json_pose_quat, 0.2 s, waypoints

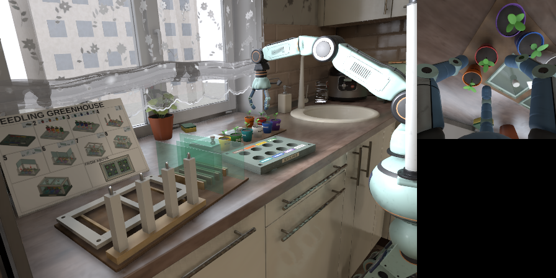R 646 -14 126, -1 0 -100, -14 99 0, 64, tips 0 -40 146, 35 20 147, -35 20 147. Base. Camera -251 1159 397, 72 -63 -28, -67 -74 -7
{"arm": {"position": [0.646, -0.014, 0.126], "rotation": [0.004, 0.070, -0.998, 0.000], "gripper": 0.064, "thumb": [0.000, -0.040, 0.146], "index": [0.035, 0.020, 0.147], "middle": [-0.035, 0.020, 0.147]}, "base": [0.000, 0.000, 0.000]}

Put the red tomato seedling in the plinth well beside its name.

{"arm": {"position": [0.647, -0.013, 0.100], "rotation": [0.003, 0.070, -0.998, 0.000]}}
